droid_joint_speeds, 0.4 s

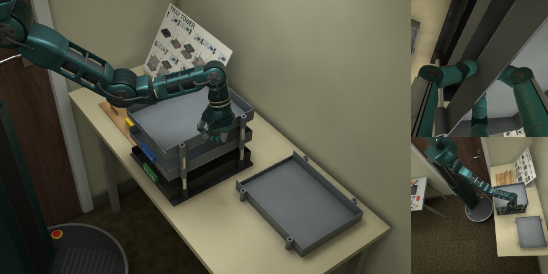R joints -8 44 62 -17 -95 -125, 591 85 217, -22 27 -94, -61 72 35, 2, tips 0 -12 151, 6 4 151, -7 4 150. Torso joints 783. Base. Camera 695 -1142 1363, -7 73 -68, 100 10 0

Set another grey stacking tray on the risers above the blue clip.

[0.00, 0.00, -0.01, 0.00, 0.01, 0.00, 0.81, 0.000, -0.024, 0.006, 0.027, 0.014, 0.009, -0.026, 0.014, 0.008, 0.000, 0.000, 0.000, 0.000]
